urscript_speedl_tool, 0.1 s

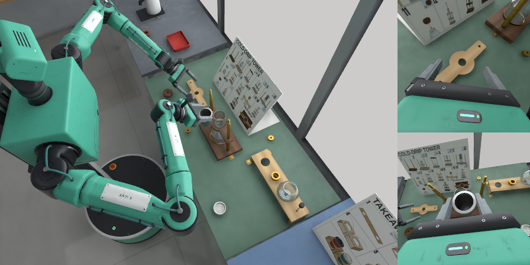R -47 899 602, 70 62 36, 46 -1 -89, 56. L -143 1156 959, 65 68 -35, -48 0 -88, 104. Base. Camera 1215, -7 87 49, 100 8 0

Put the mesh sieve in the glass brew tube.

speedl(in_tool([0.093, -0.048, 0.098, 0.00, 0.00, 0.00]), a=5) # right
rq_move(145) # right
speedl(in_tool([0.000, 0.000, 0.000, 0.00, 0.00, 0.00]), a=5) # left
rq_move(15) # left
set_base([0.000, 0.000, 0.00])
